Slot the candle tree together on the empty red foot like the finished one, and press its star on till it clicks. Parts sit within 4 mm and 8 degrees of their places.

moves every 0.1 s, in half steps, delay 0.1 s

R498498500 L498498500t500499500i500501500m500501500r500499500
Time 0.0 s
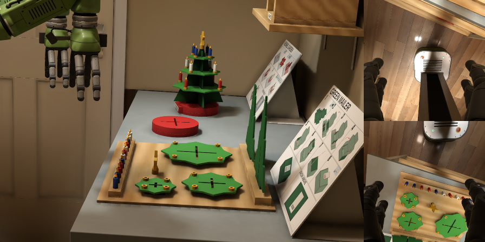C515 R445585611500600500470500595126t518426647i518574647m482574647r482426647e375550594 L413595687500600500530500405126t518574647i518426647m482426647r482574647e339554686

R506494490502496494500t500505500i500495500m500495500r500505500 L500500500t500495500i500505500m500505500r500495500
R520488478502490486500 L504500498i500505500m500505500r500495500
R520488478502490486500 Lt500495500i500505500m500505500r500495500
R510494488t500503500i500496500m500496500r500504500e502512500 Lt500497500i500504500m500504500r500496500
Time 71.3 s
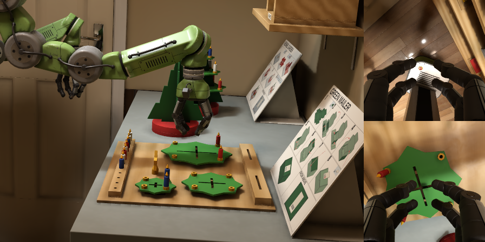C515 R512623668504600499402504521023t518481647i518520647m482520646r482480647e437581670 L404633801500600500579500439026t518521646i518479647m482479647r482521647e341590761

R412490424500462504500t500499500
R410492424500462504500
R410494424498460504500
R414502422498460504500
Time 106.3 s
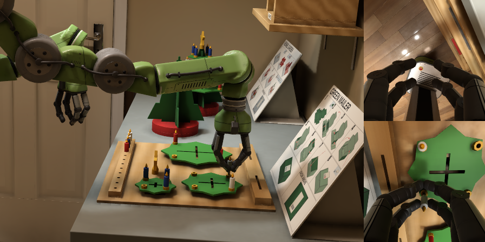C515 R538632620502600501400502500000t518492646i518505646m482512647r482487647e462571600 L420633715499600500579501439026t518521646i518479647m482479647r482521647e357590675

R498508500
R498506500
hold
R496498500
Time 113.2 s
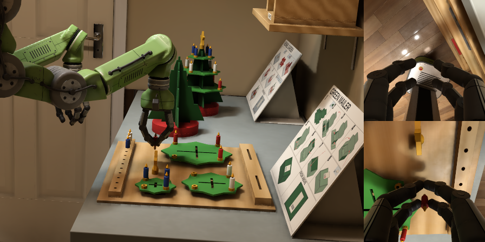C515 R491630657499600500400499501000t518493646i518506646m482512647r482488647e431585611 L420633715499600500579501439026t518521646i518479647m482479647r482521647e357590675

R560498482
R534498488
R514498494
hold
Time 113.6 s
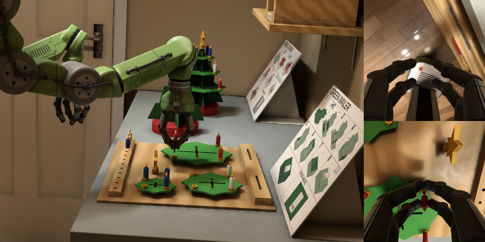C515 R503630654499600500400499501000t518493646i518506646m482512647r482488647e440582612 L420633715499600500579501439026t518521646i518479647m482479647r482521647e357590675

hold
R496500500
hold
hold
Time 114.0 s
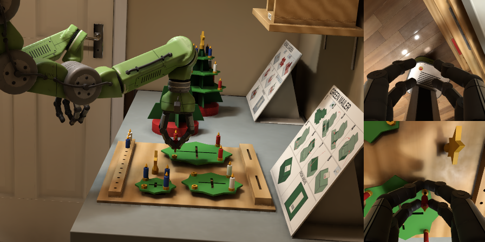C515 R503630654500600500400500501000t518493646i518506646m482512647r482488647e440582612 L420633715499600500579501439026t518521646i518479647m482479647r482521647e357590675

R496500500
hold
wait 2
R498506500
R498516500498500500500
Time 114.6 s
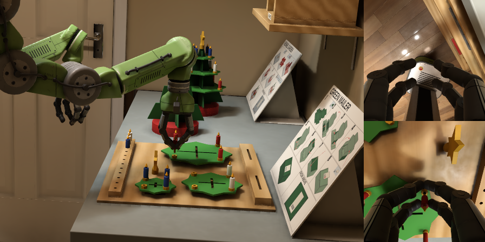C515 R502630654500600500400500501000t518493646i518506646m482512647r482488647e439582612 L420633715499600500579501439026t518521646i518479647m482479647r482521647e357590675

R498518500
R498514500
R498508500
hold
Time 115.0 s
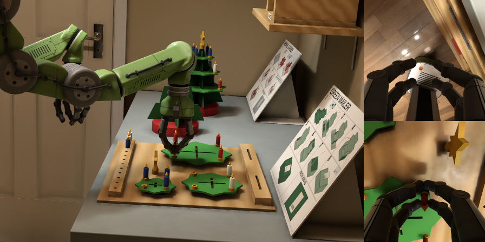C515 R502634654499600499400500501000t518493646i518506646m482512647r482488647e439583612 L420633715499600500579501439026t518521646i518479647m482479647r482521647e357590675

hold
hold
hold
hold
R500498496
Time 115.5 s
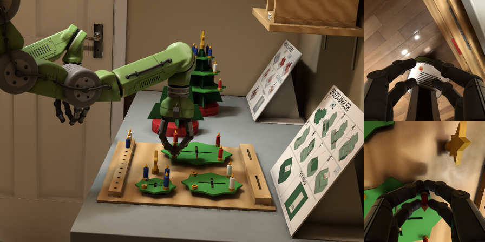C515 R502634655500600499400500501000t518493646i518506646m482512647r482488647e439584612 L420633715499600500579501439026t518521646i518479647m482479647r482521647e357590675

hold
hold
hold
Rt500501500i500498499m500494498r500506498
R498500500t500496500i500504500m500499499r500501499
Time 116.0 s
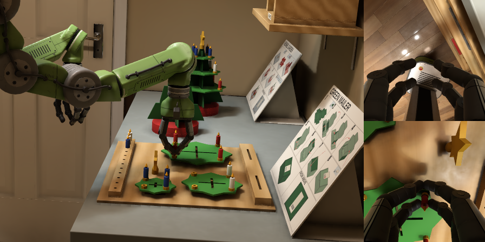C515 R503634654500600499400500501000t518493646i518506646m482512647r482488647e439584612 L420633715499600500579501439026t518521646i518479647m482479647r482521647e357590675

R498502500t500490500i500511500m500505499r500495499
Rt500489501i500512501m500506500r500493500
Rt500492501i500510501m500506500r500493500
R498494498r500496500
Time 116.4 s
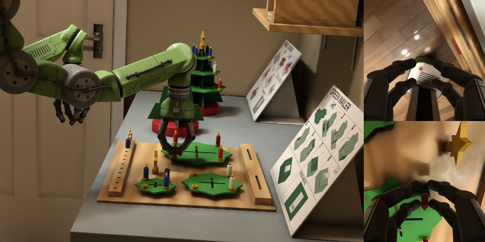C515 R503634654500600499400500501013t518484646i518514646m482516646r482484646e439584612 L420633715499600500579501439026t518521646i518479647m482479647r482521647e357590675

R498478498t500499500r500499500
R498464498t500498500i500502500m500502500r500499500
R498464500m500501500
R496474502
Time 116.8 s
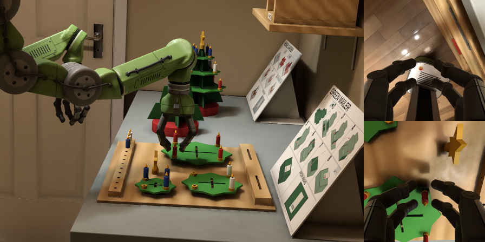C515 R503630654500600499400500501022t518481647i518519647m482520647r482481647e440582612 L420633715499600500579501439026t518521646i518479647m482479647r482521647e357590675

R496486502
R498494500
hold
hold
R498498498 L498498498
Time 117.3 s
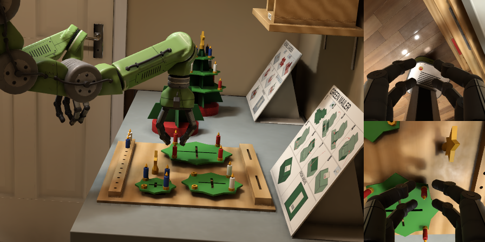C515 R502627655500600499400500501025t518479647i518520647m482520647r482480647e440580613 L420633715499600500579501439026t518521646i518479647m482479647r482521647e357590675

R498490498 L498492498
R498478498e500464500 L498478498e502484502
R498464498e498448500 L498464498e502468502
R498452500e500446500 L498452500e502454502
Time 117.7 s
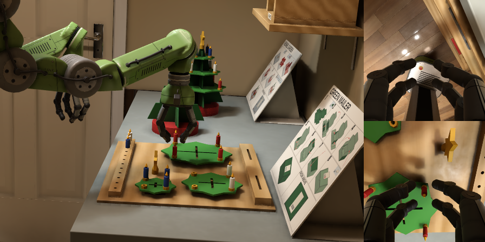C515 R502624655500600499400500501025t518479647i518520647m482520647r482480647e440578613 L420630715499600500579501439026t518521646i518479647m482479647r482521647e357588675

R498446498e502448502 L498446500e502448502
R498440498e502446502 L498440500e504444502
R498444498e502450502 L498444498e502448502
R498450500e502452502 L500450498e502454502
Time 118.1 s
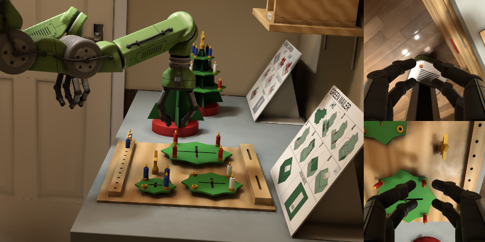C515 R502612655500600499400500501025t518479647i518520647m482520647r482480647e440566612 L420618715499600500579501438026t518521646i518479647m482479647r482521647e357577675

R498452500e502452502 L500454498e502454502
R498454500e502454500 L498454500e502454502
R498454498e502456500 L498454500e502456502
R498458498e502458500 L498458498e502458502
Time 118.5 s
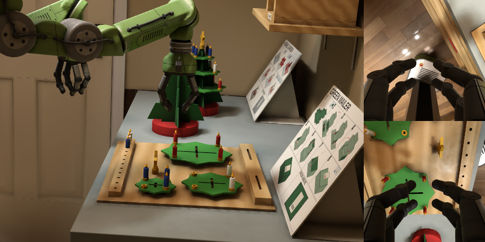C515 R502602655500600499400500501025t518479647i518520647m482520647r482480647e440556613 L420608715499600500579501439026t518521646i518479647m482479647r482521647e357567675

R498460498e502458500 L498460498e502460500
R498468498e502464500 L498468498e500466500
R498478498e502476500 L498480500e500476502
R498492498e500488500
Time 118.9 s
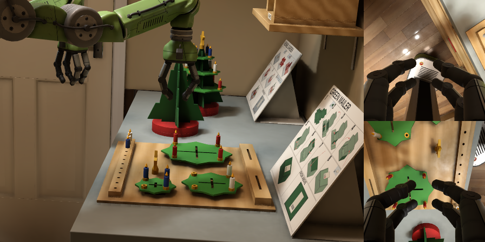C515 R502595655500600499400500501025t518479647i518520647m482520647r482480647e440547612 L420601715499600500579501439026t518521646i518479647m482479647r482521647e357559675

Re500496502
hold
hold
hold
R484510506
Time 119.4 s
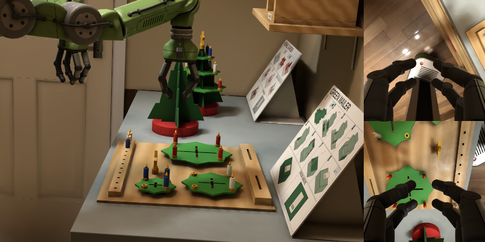C515 R502594655500600499400500501025t518479647i518520647m482520647r482480647e440546612 L420601715499600500579501439026t518521646i518479647m482479647r482521647e357557675

R470524514
R452542522 L498498498
R440554530
R432560534
